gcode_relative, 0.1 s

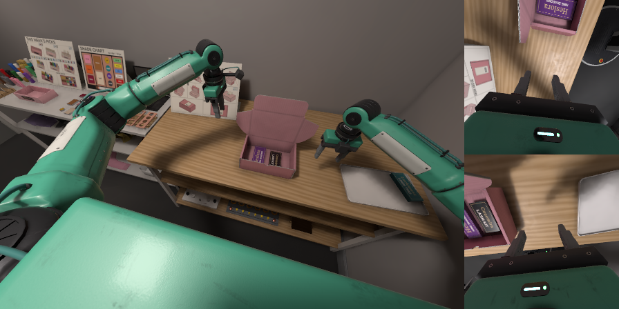R 602 -243 132, 0 1 -100, 4 -100 -1, 69. L 643 214 232, 0 -10 -99, -100 0 0, 45. Base. Camera 129 20 639, 60 16 -79, 27 -96 0

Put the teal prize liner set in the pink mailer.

T1 G91 G1 X2.0 Y-28.2 Z-1.9 A0.1 B0.0 C1.1 S69.2
